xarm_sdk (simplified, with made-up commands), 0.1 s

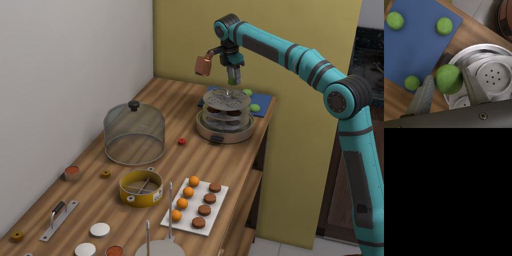R 558 -598 176, -18 -11 -98, -50 87 0, 45. Camera 660 1252 1019, 3 -86 -50, -100 -5 3
arm.set_servo_cartesian([558.4, -598.4, 176.2, -179.8, -12.1, -150.1])
arm.set_gripper_position(345)

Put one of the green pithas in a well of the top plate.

arm.set_servo_cartesian([543.5, -539.1, 177.4, -180.0, -11.9, -150.1])
arm.set_gripper_position(331)
